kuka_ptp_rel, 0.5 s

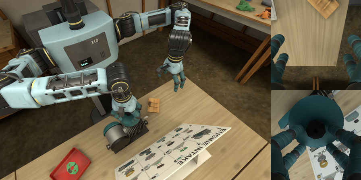R joints 111 16 -100 87 111 -87 20, 460 -6 231, 0 0 -100, 65 76 0, 38, tips 19 -27 131, 19 27 131, -19 26 131, -19 -26 131. L joints 105 68 -92 118 100 -97 50, 411 267 215, 0 0 -100, -100 0 0, 100, tips 19 58 131, 19 -58 131, -19 -58 131, -19 58 131. Torso joints 653. Base. Camera 706 -87 723, -54 28 -79, 54 84 -7

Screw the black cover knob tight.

R: PTP_REL {A1 -3.68, A2 -3.02, A3 4.43, A4 -2.61, A5 -3.64, A6 -2.80, A7 -58.65}
R: GRIP(38.0)
L: GRIP(99.9)
